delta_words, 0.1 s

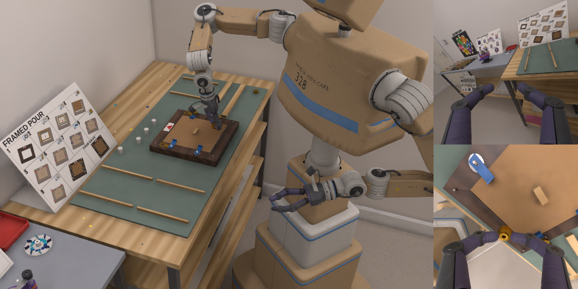R -2 1036 1470, 18 98 9, -44 0 90, 18, tips 0 -20 130, 0 15 130. L 180 966 970, -97 24 -8, -1 29 96, 41, tips 0 29 146, 0 -28 146. Base. Camera 1937, 0 61 79, 100 -1 0

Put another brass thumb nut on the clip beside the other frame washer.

R left 7 up 14 near 33 tipnear 1 ccw 3 tipleft 2 close 15t500505498i500494497 L left 18 up 2 away 30 tipnear 23 cw 13 tipleft 1 open 1t500500500i500499500 B500500500
